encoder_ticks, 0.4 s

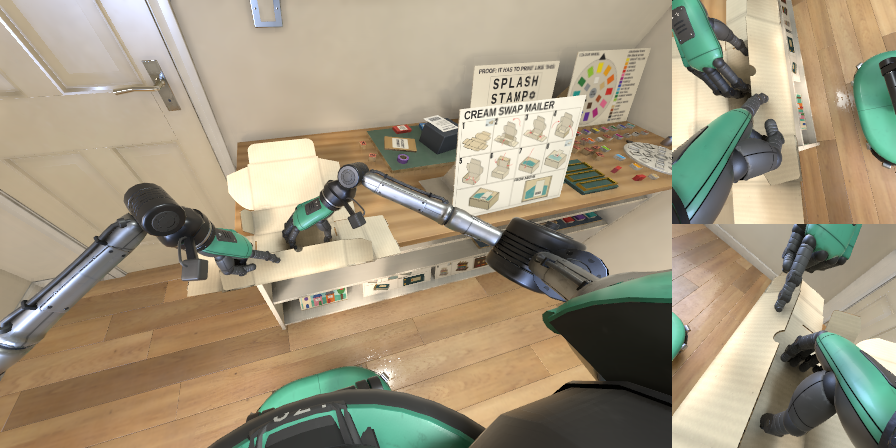R joints 51 36 -58 92 82 -66 -49, 465 -48 817, 0 1 -100, 3 100 1, 72, tips 15 3 124, 21 89 125, 4 91 125, -12 90 122, -28 91 108. L joints 37 43 -42 120 58 -93 -11, 378 132 861, -15 34 -93, -38 85 37, 0, tips 26 -84 87, 25 -145 95, 6 -40 64, -10 -38 59, -21 -38 54. Torso joints 261. Base. Head -14 45. Camera 123 -20 1308, 61 -17 -78, -24 -97 3
2625,2455,1392,3099,2981,1299,1496,72,15,3,124,21,89,125,4,91,125,-12,90,122,-28,91,108,2470,2532,1565,3419,2704,989,1920,0,26,-84,87,25,-145,95,6,-40,64,-10,-38,59,-21,-38,54,261,0,0,2048,1887,2559

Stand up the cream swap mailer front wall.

2623,2451,1383,3090,2974,1296,1496,69,17,5,125,21,89,125,6,89,127,-12,89,122,-27,91,109,2284,2695,1653,3614,2689,1115,2044,0,26,-84,87,27,-141,100,6,-40,64,-10,-38,59,-21,-38,54,260,0,0,2048,1886,2559
